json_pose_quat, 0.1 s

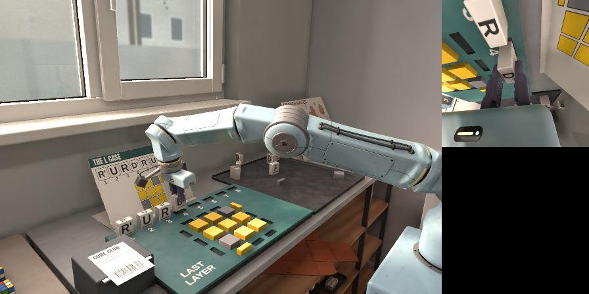R 701 288 69, 0 -18 -98, 100 0 0, 18. Camera 40 817 445, 65 -71 -26, -73 -68 1
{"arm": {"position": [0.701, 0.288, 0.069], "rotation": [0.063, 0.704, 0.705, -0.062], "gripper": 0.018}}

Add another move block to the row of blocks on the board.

{"arm": {"position": [0.700, 0.287, 0.066], "rotation": [0.072, 0.703, 0.704, -0.066], "gripper": 0.000}}
